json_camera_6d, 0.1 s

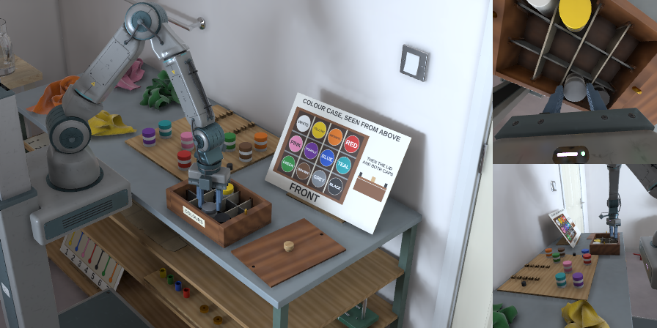R -105 115 2180, -1 85 53, 96 15 -23, 43. Base. Camera 2108, 0 -85 -53
{"arm": {"position": [-0.105, 0.115, 2.180], "rotation": [0.276, -0.505, 0.818, 0.961, 0.153, -0.229], "gripper": 0.043}, "base": [0.000, 0.000, 0.000]}

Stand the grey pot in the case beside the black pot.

{"arm": {"position": [-0.105, 0.123, 2.185], "rotation": [0.276, -0.506, 0.817, 0.961, 0.152, -0.231], "gripper": 0.037}, "base": [0.000, 0.000, 0.000]}
